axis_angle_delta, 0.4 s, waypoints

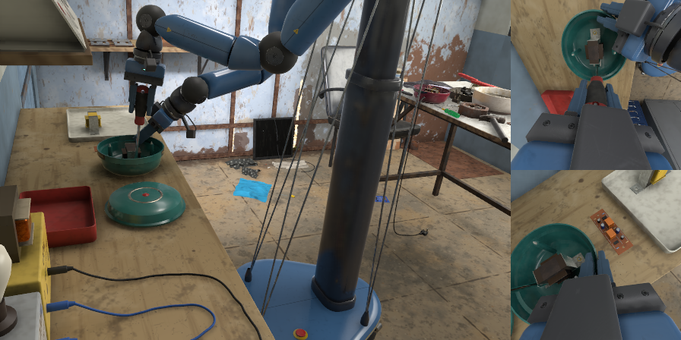R 531 -178 856, 65 -28 -71, -41 -91 -2, 11. L 544 -63 981, 15 3 -99, -96 26 -14, 33. Base. Camera 710 1100 1350, -36 -84 -41, -93 36 8

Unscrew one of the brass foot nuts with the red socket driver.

right position: 0.0 -0.1 0.0; rotation: -0.81 0.53 -0.24 0.8; gripper: 0.0
left position: 0.4 0.2 0.0; rotation: -0.11 -0.05 0.99 31.9; gripper: 0.1
base: 0.0 0.0 0.0
